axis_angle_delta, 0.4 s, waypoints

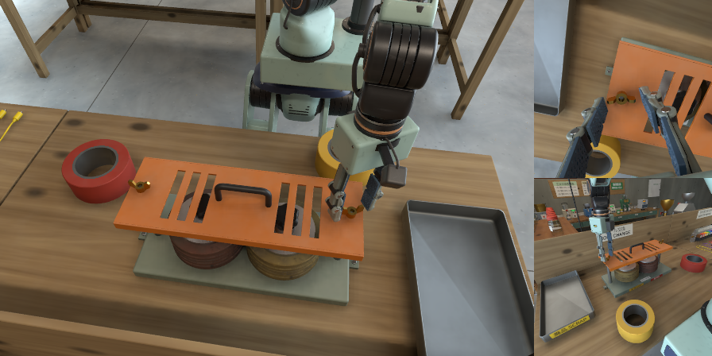R 521 121 210, 1 0 -100, 49 -87 0, 52. Base. Camera 909 30 729, -63 -9 -77, -15 99 1

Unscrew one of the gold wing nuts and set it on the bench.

position: 0.0 0.1 0.0; rotation: 0.01 0.00 -1.00 11.7; gripper: 2.7
base: 0.0 0.1 0.0
